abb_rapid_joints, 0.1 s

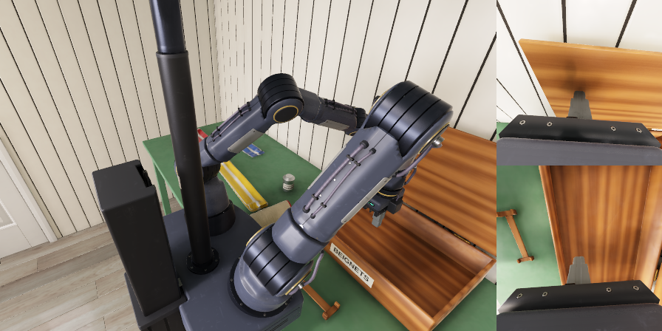R joints -10 31 -3 105 -27 46 -64, 468 -176 204, 8 0 -100, 100 -1 8, 0. L joints -59 62 -58 80 -17 3 51, 707 1 361, 91 0 -42, 0 -100 0, 0. Torso joints 593. Base. Camera -172 -469 794, 44 71 -55, 85 -53 -1
T_ROB_R: MoveAbsJ [-9.9,30.6,-2.8,104.7,-26.8,45.7,-64.0], vmax, fine, tool0;
T_ROB_R: g_MoveTo 0.0;
T_ROB_L: MoveAbsJ [-58.6,62.4,-58.0,80.0,-17.3,2.9,50.8], vmax, fine, tool0;
T_ROB_L: g_MoveTo 0.0;
Set_torso [593.3];
Set_base [0.0,0.0,0.0];

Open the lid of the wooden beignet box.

T_ROB_R: MoveAbsJ [-9.8,34.1,-3.7,106.4,-27.5,42.7,-62.5], vmax, fine, tool0;
T_ROB_R: g_MoveTo 0.3;
